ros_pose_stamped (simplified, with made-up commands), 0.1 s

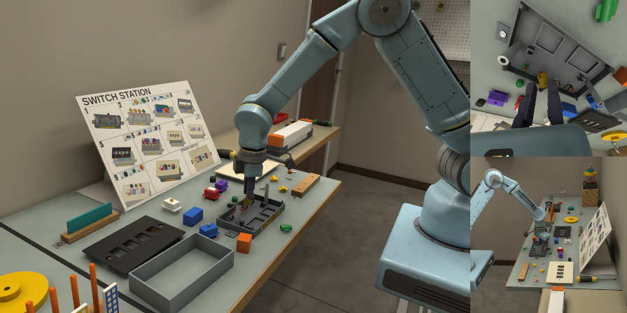R 499 218 57, 0 1 -100, -70 72 1, 19. Camera 125 903 437, 49 -80 -34, -84 -54 5
pose: {position: {x: 0.4994, y: 0.2176, z: 0.0570}, orientation: {x: -0.376, y: 0.927, z: 0.005, w: 0.002}}
gripper: {position: 0.0190}

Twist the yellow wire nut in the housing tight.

pose: {position: {x: 0.4994, y: 0.2177, z: 0.0460}, orientation: {x: -0.380, y: 0.925, z: 0.000, w: -0.001}}
